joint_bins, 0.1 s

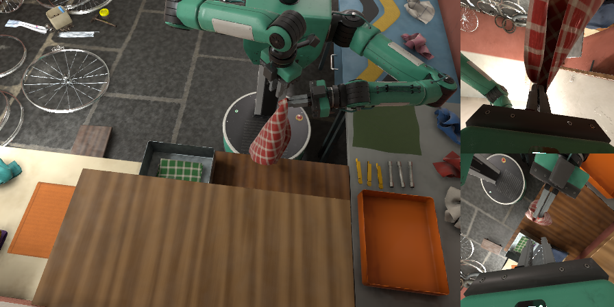R joints 132 14 -96 71 -52 106 -74, 556 -23 547, 0 0 -100, 72 70 1, 18. L joints 90 49 -70 115 126 -31 153, 532 20 461, 14 -97 -18, 99 14 0, 2. Torso joints 578. Base. Camera 1161 -70 1277, -46 -7 -88, -13 99 -1

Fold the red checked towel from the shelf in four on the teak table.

128 128 128 126 129 131 127 42 131 128 127 127 127 124 129 0 128 128 128 128
